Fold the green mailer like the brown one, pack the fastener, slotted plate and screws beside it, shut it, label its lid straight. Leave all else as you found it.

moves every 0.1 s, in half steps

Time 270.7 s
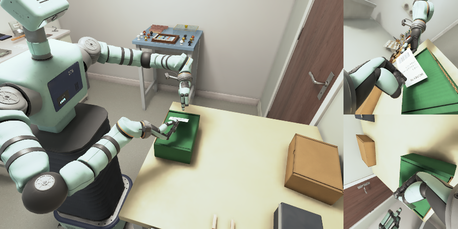C539 R504630396577474558539592490000t510536603i517536603m504541606e424610314 L512633425503595469493531595000t518463567i515459605m505464562e465617513

R492502506501506502500 L496506495
R489508515500510503500 L495516494
R493512514498508504500 L494518492
R496514508497502503500 L494518492
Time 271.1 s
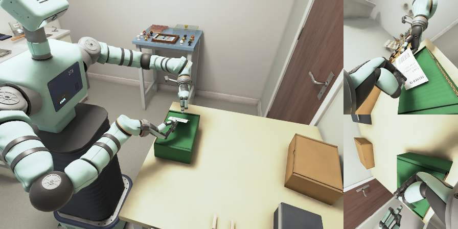C539 R503632398581475554536592488000t510536603i517536603m504541606e425612316 L512636423503595469493531595000t518463567i515459605m505464562e465619512

R497514500491500502500 L494518492
R496514493483500504500 L494518492
R495514491480500507500 L492518491
R496510493481500506500 L492518491
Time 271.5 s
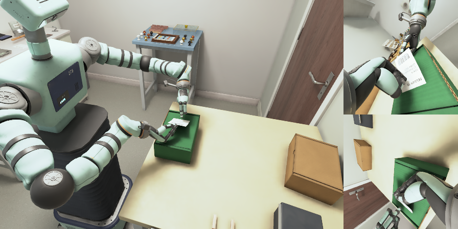C539 R502636397581485556533592477000t510536603i517536603m504541606e427610316 L511642421503595469493531595000t518463567i515459605m505464562e464622511

R496506495487500503500 L495520494
L496520495
L497518497
L497514500
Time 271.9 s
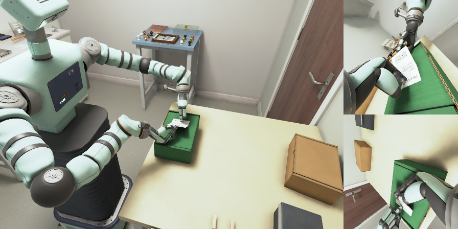C539 R502637397581488557532591473000t510536603i517536603m504541606e427608317 L510647420503595469493531595000t518463567i515459605m505464562e463625510

L497510500
L497506500i500501500
hold
Rt503503499i500502500m500498498
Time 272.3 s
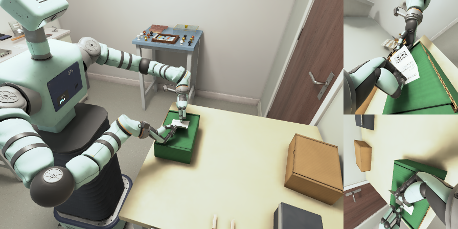C539 R502637397581488557532591473000t510536603i517536603m504541606e427608317 L510647420503595469493531595000t518463567i514459605m505464562e463625510

Ri500501500
Rt504505499i499500500
Rt504507498i500498499m500496498 L498504501
Rt504505498i500499499m500497498
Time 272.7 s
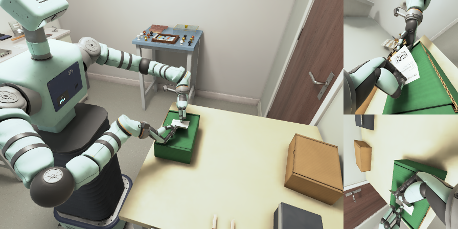C539 R502637397581488557532591473000t510537603i517538604m503542606e427608317 L510647420503595469493531595000t518463567i515460605m505464562e463625510

Rt503500500i501502501m500498499
R500498503t503499500m500499499
Rt502500500
hold
